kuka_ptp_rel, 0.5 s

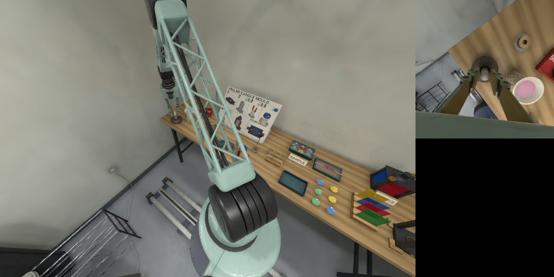R joints 28 54 87 0 39 -168, 806 -419 861, 0 0 -100, -65 -76 0, 35. Torso joints 159. Camera 28 148 1586, 40 -52 -75, -79 -61 0

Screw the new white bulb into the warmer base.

PTP_REL {A1 0.00, A2 0.00, A3 -0.01, A4 -0.01, A5 0.02, A6 4.02}
GRIP(17.6)
